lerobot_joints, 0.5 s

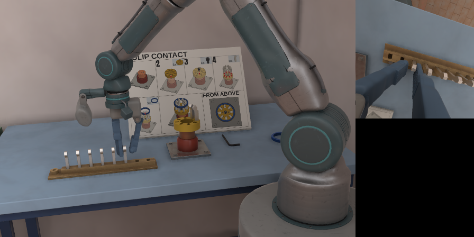R joints -51 26 105 0 49 52, 358 407 50, -1 -1 -100, 2 100 -1, 17. Torso joints 69. Camera -712 408 491, 94 -14 -32, -16 -99 -4
{"j1.pos": -51.1, "j2.pos": 26.5, "j3.pos": 105.4, "j4.pos": 0.2, "j5.pos": 48.5, "j6.pos": 52.1, "grip.pos": 19, "t1.pos": 68.8}

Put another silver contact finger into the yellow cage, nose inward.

{"j1.pos": -50.9, "j2.pos": 26.8, "j3.pos": 105.7, "j4.pos": 0.2, "j5.pos": 47.9, "j6.pos": 52.0, "grip.pos": 0, "t1.pos": 68.8}
